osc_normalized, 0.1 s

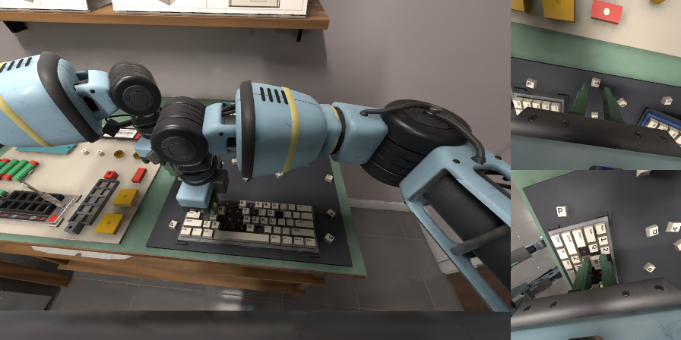R 412 96 55, 0 0 -100, 100 -9 0, 17. L 519 203 59, 1 0 -100, 99 -13 1, 25. Base. Head 0 51. Camera 213 0 428, 62 0 -78, 0 -100 0

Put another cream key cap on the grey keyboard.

[0.000, 0.000, -0.012, 0.000, 0.000, 0.000, 0.76, 0.001, 0.001, -0.037, 0.000, 0.000, 0.000, 0.54, 0.000, 0.000, 0.000, 0.000, 0.000]
